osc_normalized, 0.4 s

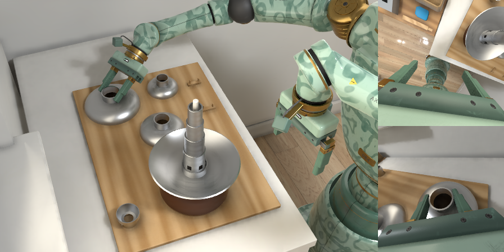R 656 -553 62, 81 28 -52, 32 -95 -2, 54. L 487 38 313, 0 0 -100, 0 -100 0, 110. Base. Camera 992 452 1045, -35 -58 -74, -86 51 0

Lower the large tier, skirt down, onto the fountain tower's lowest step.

[0.006, 0.191, 0.257, 0.000, 0.000, 0.000, 0.23, 0.000, 0.000, 0.000, 0.000, 0.000, 0.000, -1.00, 0.000, 0.000, 0.000]
